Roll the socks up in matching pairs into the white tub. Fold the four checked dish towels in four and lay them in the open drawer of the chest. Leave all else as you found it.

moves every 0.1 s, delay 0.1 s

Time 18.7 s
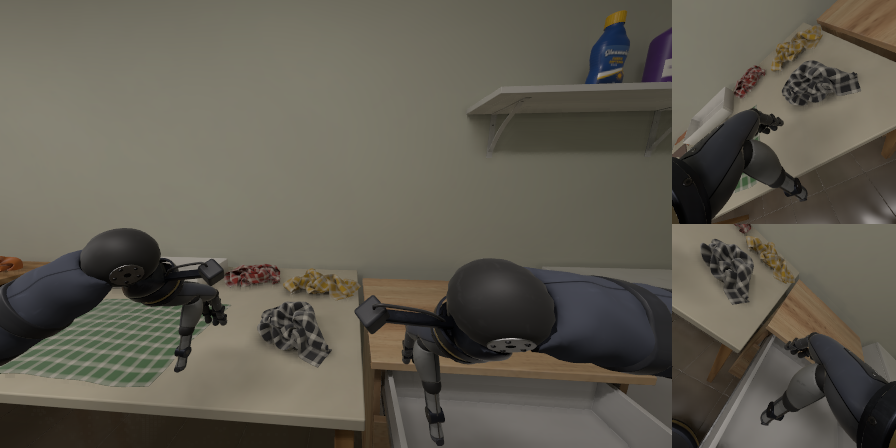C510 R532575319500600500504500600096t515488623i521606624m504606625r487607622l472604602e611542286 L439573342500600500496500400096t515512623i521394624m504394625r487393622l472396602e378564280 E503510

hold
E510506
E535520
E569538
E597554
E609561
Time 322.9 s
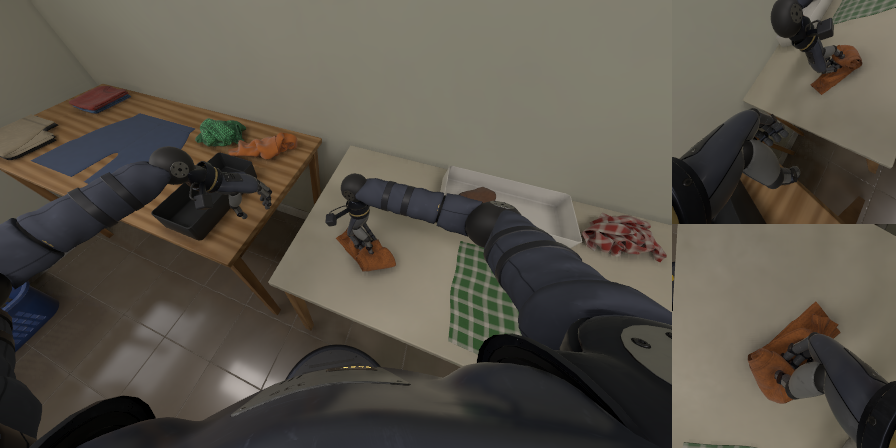C555 R529656331560559445457581540001t519545621i523563626m503560625r487555621l473557610e579591311 L445623346500600500418500443050t515486625i521421625m504421625r487420622l473418609e378571270 E492555

R500500500
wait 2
R499499500t500520490i497480493m501491497r500501500
R499498501t498501499i498491497m501498499r500505500l499505500
Rt497488502i499498499m501502500r500508500l500506500
R500498501t497486502i500499499m501503500l500506500
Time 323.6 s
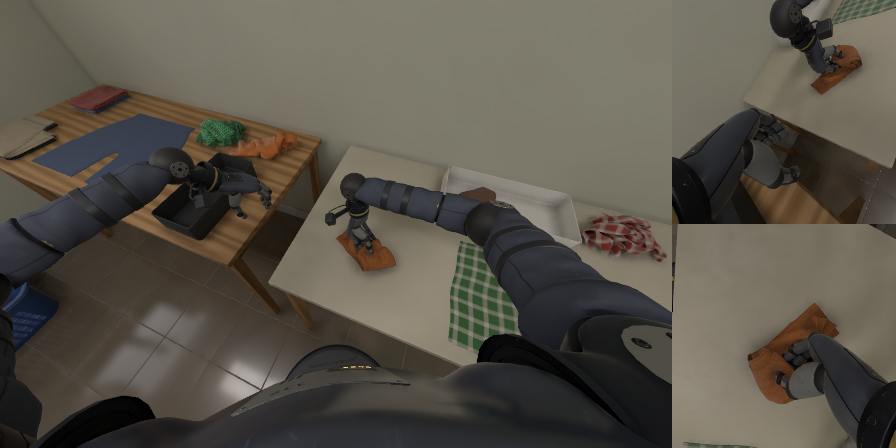C555 R528655332560559445457581540003t518543622i521563626m503560625r487557621l472559610e579591311 L445623346500600500418500443050t515486625i521421625m504421625r487420622l473418609e378571270 E492555

R499498500t497482503i500505500m501508501r500508500l500507500
R499498500t498486501m500506500l500506500
R499498500t499495500m500504500
Rt500501500
R500500500
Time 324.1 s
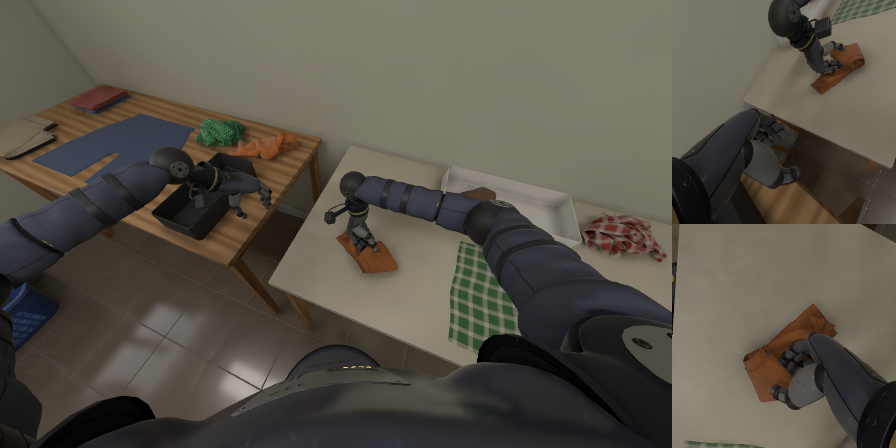C555 R528654332560559445457581540027t514525624i521567626m504567625r487567621l473568610e578591312 L445623346500600500418500443050t515486625i521421625m504421625r487420622l473418609e378571270 E492555

hold
Rt500501500
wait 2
R497499503
R494498506
R492496507
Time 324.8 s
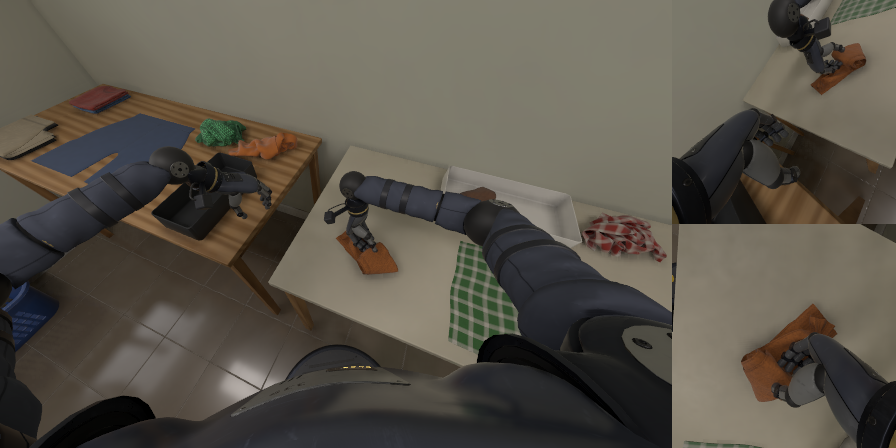C555 R527654333560559445457581540025t515527625i521567626m504567625r487567621l473568610e577591312 L445623346500600500418500443050t515486625i521421625m504421625r487420622l473418609e378571270 E492555

R492495508
R492493508501500501500
R493491507502500503500
R495488506505501505500
R496486504508502508500e516492500
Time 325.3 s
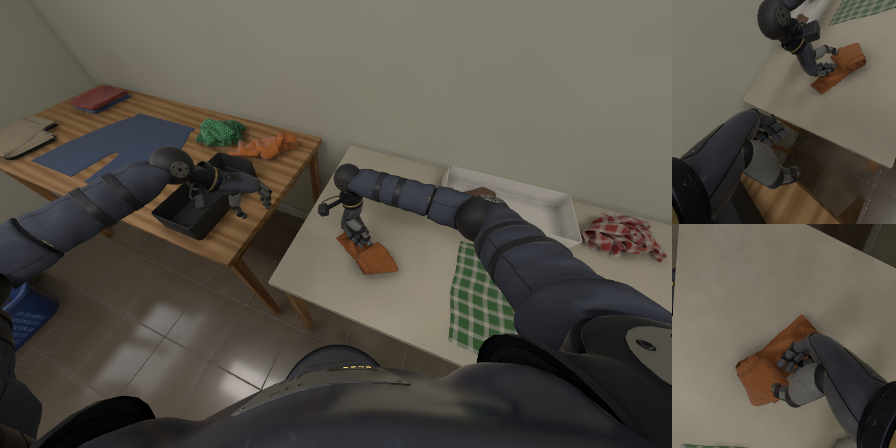C555 R523651337558561446455580541025t515527625i521567626m504567625r487567621l473568610e574589314 L445623346500600500418500443050t515486625i521421625m504421625r487420622l473418609e378571270 E492555

R498486503508501508500
R499486502507501507500
R499487501506501507500
R499489500505501506500
R500494500
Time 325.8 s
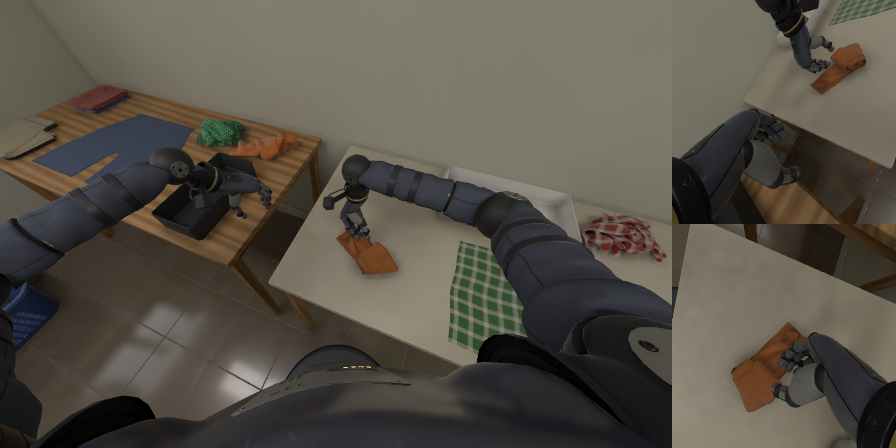C555 R521645339548575454446566552025t515527625i521567626m504567625r487567621l473568610e583586313 L445623346500600500418500443050t515486625i521421625m504421625r487420622l473418609e378572270 E492555

hold
hold
R502498498503502502500t500499500i500501500m500501500r500501500l500502500
R505496496506504505500t500498500i500503500m500503500r500503500l500504500
R507496495507504506500
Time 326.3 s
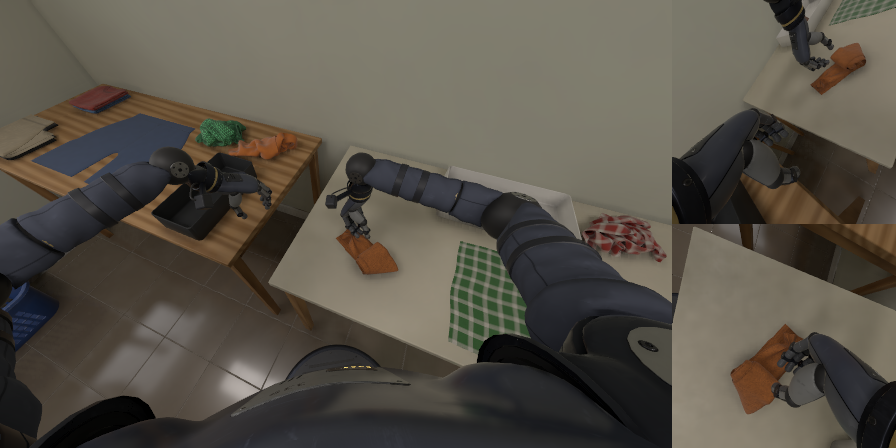C555 R521643338544578456445562555026t515527625i521567626m504567625r487567621l473569610e586586312 L445623346500600500418500443050t515486625i521421625m504421625r487420622l473418609e378571269 E492555

R507496494507504506500t500496500i500503500m500503500r500504500l500504500
R506496494508505506500
R506497494509505507500t501496500i500503500m500503500r500503500l500503500
R507497493509505508500i500503500m500503500r500503500
R508497492510506508500t500497500i500503500m500503500r500503500l500503500
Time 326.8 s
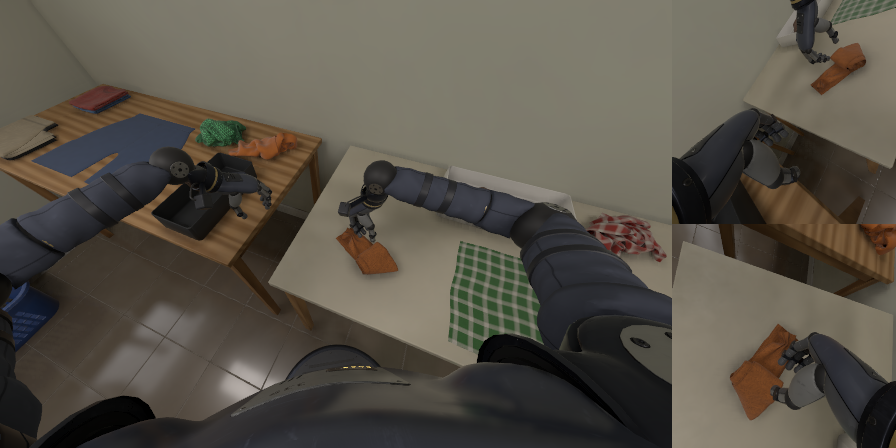C555 R525641336529590467443544570035t515522625i521572626m504572625r487572621l472575610e600586303 L445623346500600500418500443050t515486625i521421625m504421625r487420622l473418609e378572270 E492555

R509498491511507509500t500496500i500504500m500504500r500504500l500504500
R509499490512507509500
R509499490513507510500t500495500i500504500m500504500r500504500l500504500
R509500489514507510500t500497500
R510503487514507508500t500496500i500504500m500504500r500504500l500504500
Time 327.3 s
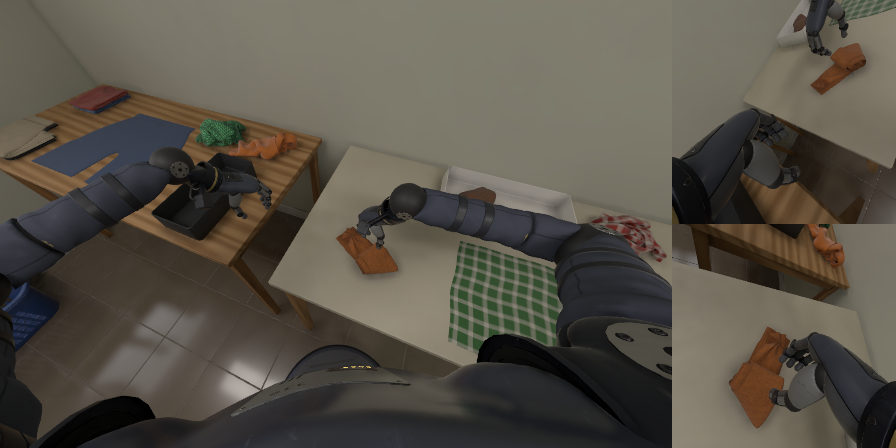C555 R528640332510599486448517584046t515516625i521577626m504577625r487578621l472580610e615587290 L445623346500600500418500443050t515486625i521421625m504421625r487420622l473418609e378572270 E492555

R510506486515507507500
R510509485516507507500t500497500i500504500m500503500r500503500l500503500
R510512485516507507500t500497500m500503500r500503500l500503500
R509514486515507507500t500497500i500503500m500503500r500503500
R507515487515506507500t500496500i499503500m500503500r500503500l500503500
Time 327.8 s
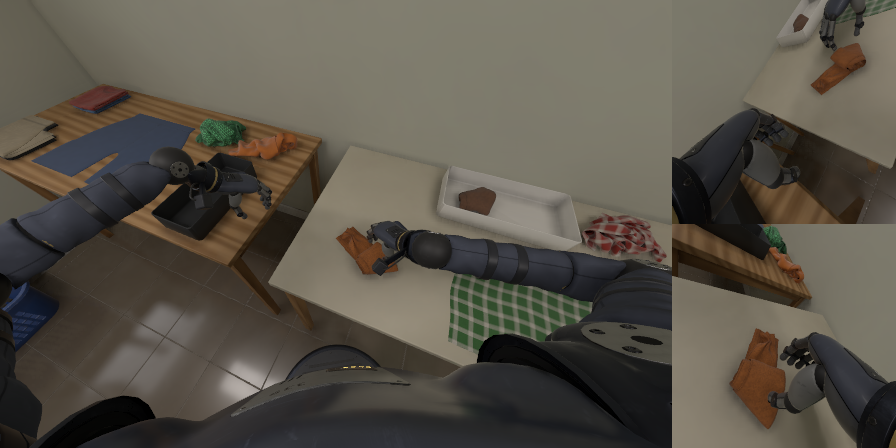C555 R533644326497599511458488590054t515513625i522582626m504581625r487582621l472584610e623588276 L445623346500600500418500443050t515486625i521421625m504421625r487420622l473418609e378572270 E492555

R505515489514506506500
R505515492513506505500t500497500i500502500m500502500r500502500l500502500
R503514495512505505500m500502500r500502500e498511484
R501513496510504504500i500501500
R501513498507502502500i500501500l500501500
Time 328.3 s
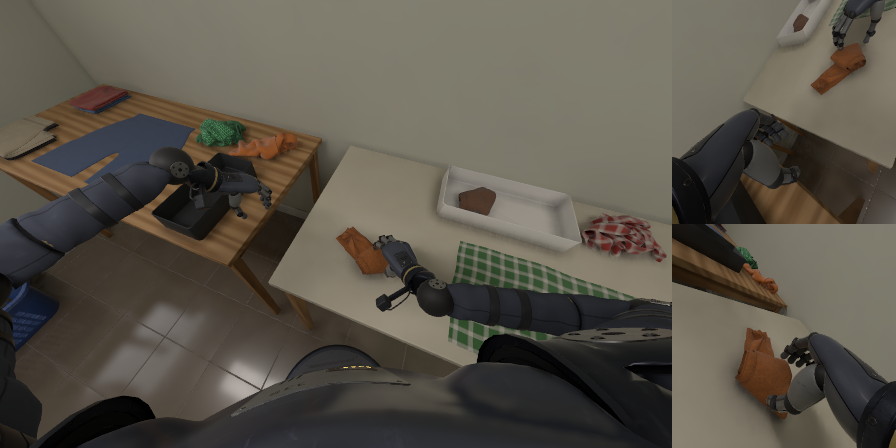C555 R535653321488592538472460587062t515508625i521585626m504585625r487586621l472588610e624595262 L445623346500600500418500443050t515486625i521421625m504421625r487420622l473418609e378572270 E492555

R501513499
R500513500502500501500
R500512500l500502499
R500508500501500500500
hold
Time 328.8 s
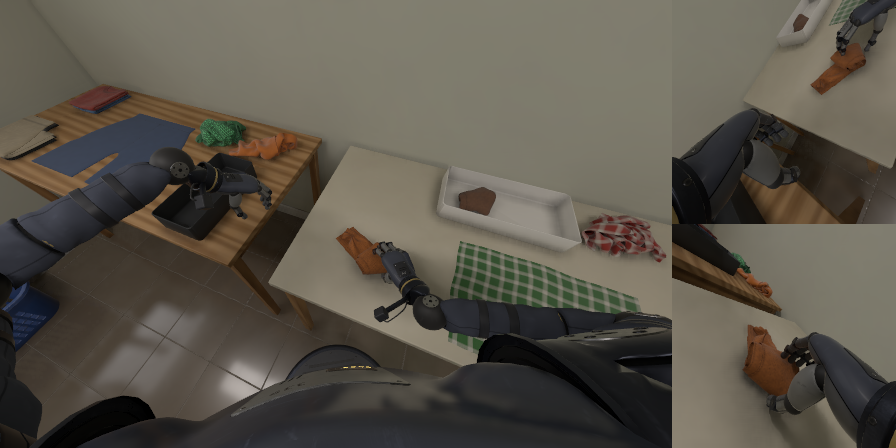C555 R536659321486589543474455585063t515508625i521586626m504586625r487586621l472588610e622599260 L445623346500600500418500443050t515486625i521421625m504421625r487420622l473418609e378572270 E492555

hold
Rl499504499
Rr500498500l500501499
R500501500498500499500t501504500i500498500m500499500r500495500l500495499
R500502501495500499500t501510500i500495500m500497500l500494500
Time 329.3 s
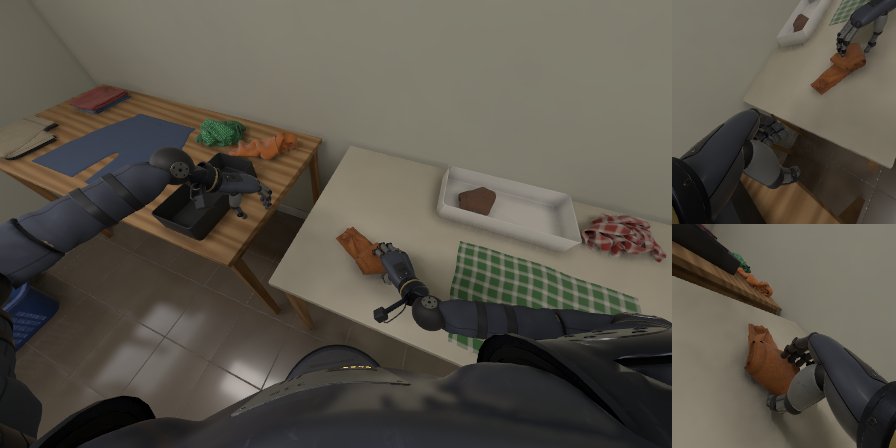C555 R536659321487589543473455585063t515508625i521586626m504586625r487585621l473588609e622599260 L445623346500600500418500443050t515486625i521421625m504421625r487420622l473418609e378572270 E492555

R500503501494500498500t501519498i500490499m500494499r500496500l500496500
R500503501494500498500t501522497i500488499m500492499r500496500l500497500
R499502501494500498500t499494500i500501500m500499500r500501500l500502500
R500501501495500498500t499488501i500504500m500501501r500501500l500502500
R500501501495500499500l500502500
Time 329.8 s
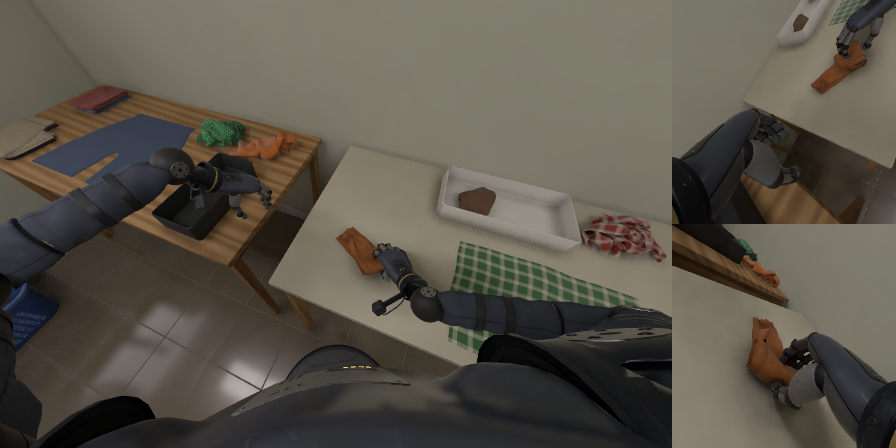C555 R535661321490594533472465590042t515522624i521577625m504580625r487580621l473583609e622598262 L445623346500600500418500443050t515486625i521421625m504421625r487420622l473418609e378572270 E492555

R500501502494499499500t500496500i500501500m500499500r500499500l500498500
R499501502494499498500l500498500
R499501501496500498500t500502500i500497500m500497500r500497500l500497500
Rt501506500m500499500r500495500l500495500
R500500501501500501500t501515498i500493499m500497499r500495500
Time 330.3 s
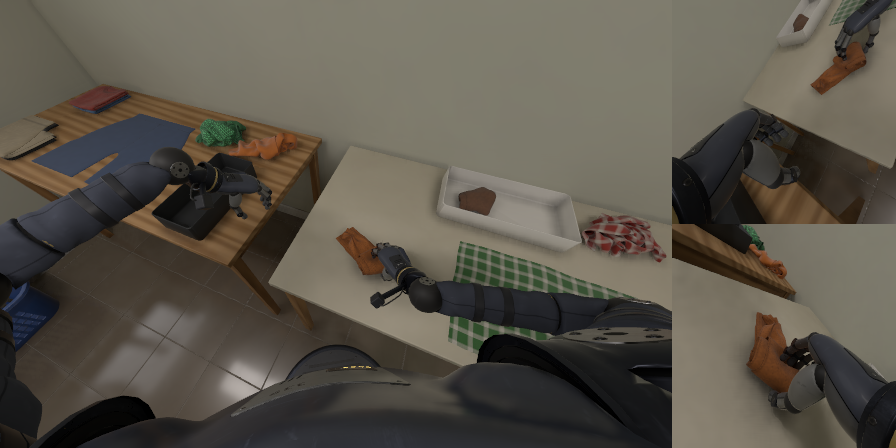C555 R535662321492597525471474592049t515515624i521579625m504579625r487579621l473581609e621597265 L445623346500600500418500443050t515486625i521421625m504421625r487420622l473418609e378572270 E492555

R500500502502500501500t502527494i500487498m500494499r500496500l500496500
R500501502502500501500t503537487i499480496m500489498r500496500l500497500
R499501502502500501500t503529489i499482496m500489498r500495500l500495500
R499500502503500501500t501514495i500488498m500491499r500493500l500493500
R500500502503500501500t501504500i500491499r500493500l500493500
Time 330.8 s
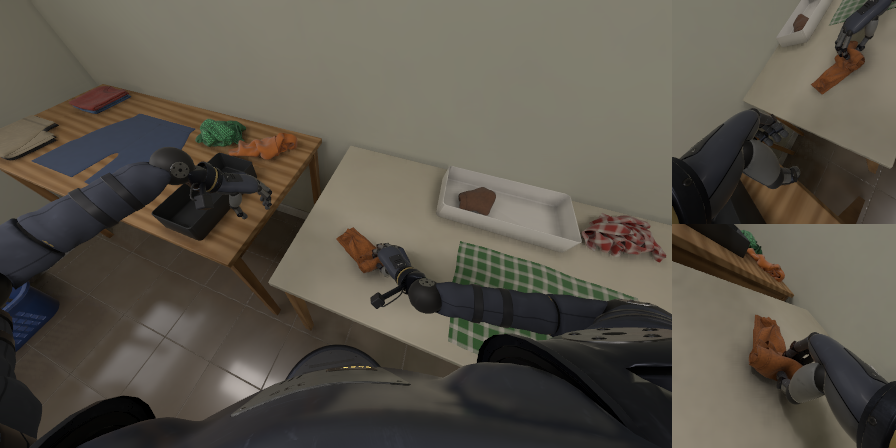C555 R535662322491595528471470591009t517544618i520567623m504569623r487572621l472574609e621598265 L445623346500600500418500443050t515486625i521421625m504421625r487420622l473418609e378572270 E492555

R500501502503500501500t500501501i500493499m500496500r500494500l500494500
R500501502504500501500t500498501i500495499m500498500r500497500l500498500
R500501502506500501500t499492503i500498500m500499501r500499500
R500501501507500502500t499487504i500501501m500500501r500501500l500502500
R499501501507500502500i500500501m500499501r500499500l501500500
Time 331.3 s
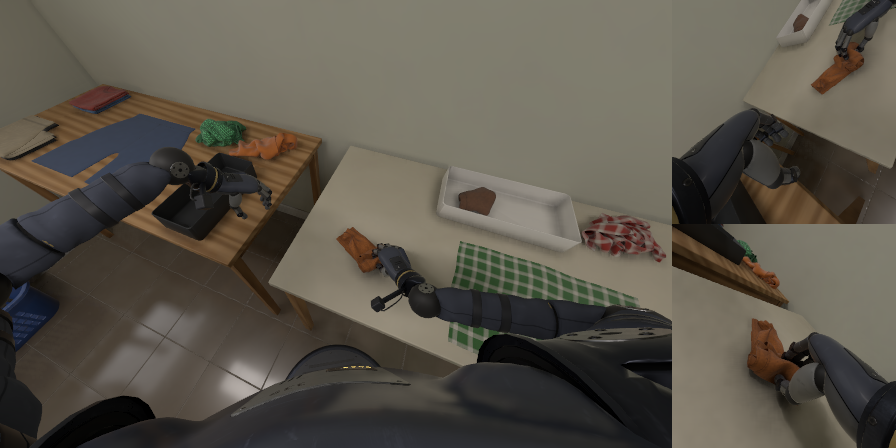C555 R535662324489592536472462588014t516537622i521565625m504567625r487566622l472568609e621599263 L445623346500600500418500443050t515486625i521421625m504421625r487420622l473418609e378572270 E492555

R499501501506500502500t500500501i500499500r500496500l500496500e499504497
R499501501506500502500t501513497i500494499m500497499
R500501502507500502500t502523492i500489497m501494498r500496500l500496500
R500501502507500502500t503527489i500486495m501492497
R500501501506500502500t503526488i499485495m500492498r500497500l500498500
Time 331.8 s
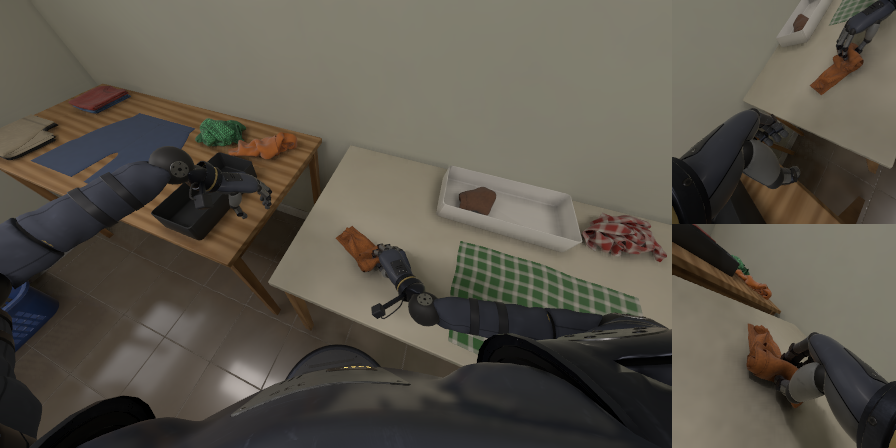C555 R535662325485587548474450583009t516539622i521563625m504564624r487563622l472564609e620601260 L445623346500600500418500443050t515486625i521421625m504421625r487420622l473418609e378571270 E492555

R500501500506500502500t503526487i499483494m500492497
R500502500507500502500t504529485i499482493m500491497l500498500
R500502500507500502500t504529484i499480492m501490496r501497499l500498500
R500501500506500502500t504529484
R500501500506500502500t504529484i499479492m500489496r500496499l500498500
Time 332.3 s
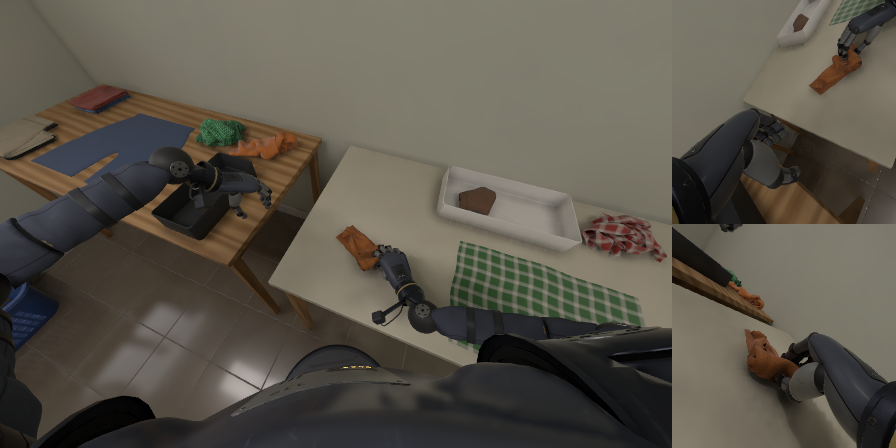C555 R534662325482580558476439576006t516542622i521563625m504563625r487561622l472561609e619603257 L445623346500600500418500443050t515486625i521421625m504421625r487420622l473418609e378571270 E492555

R500501501506500502500m500489496
R500501500506500502500t504529484
R500502500507501502500t504530484
R500502499506500502500t504530483i498478491r501497499l500499500
R500501499504500501500m501488495
